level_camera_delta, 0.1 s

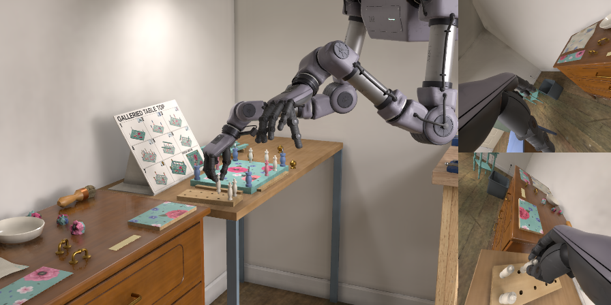R -40 516 1847, 0 100 0, -84 0 -54, 8, tips 15 36 124, 22 59 125, 5 58 125, -12 41 57, -28 39 52. L 115 289 1339, -4 93 -35, 77 26 58, 96, tips 15 12 123, 26 -105 124, 5 -106 125, -16 -106 122, -40 -102 103. Base. Camera 604, 0 23 97, 100 1 0

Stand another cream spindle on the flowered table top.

R508457512500500500492t502511496i499493498m500495498r500500500l500500499 L500500500 B500500500
